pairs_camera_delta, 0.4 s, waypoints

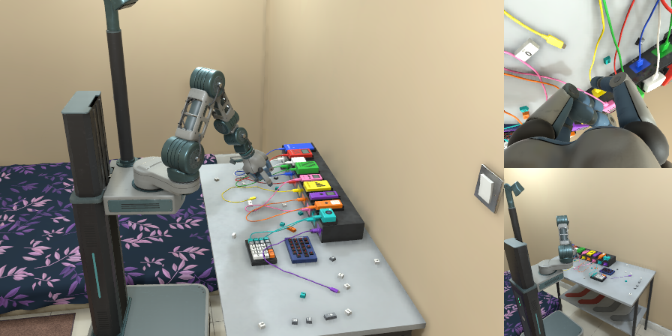R 64 52 2131, 49 67 56, 80 -60 2, 0, tips 0 21 128, 20 0 158, 0 -19 95, -20 0 158. Base. Camera 1115, 2 -89 -46

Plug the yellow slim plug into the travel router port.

position x=-65 y=+25 z=+3 rotation rx=+0.4 ry=-7.0 rz=-3.3 thumb thumb_x=+0 thumb_y=+6 thumb_z=-6 index index_x=+1 index_y=+0 index_z=+1 middle middle_x=+0 middle_y=-5 middle_z=+3 ring ring_x=+0 ring_y=+0 ring_z=+0 | base forward=+0 left=+0 turn_left=+0.0
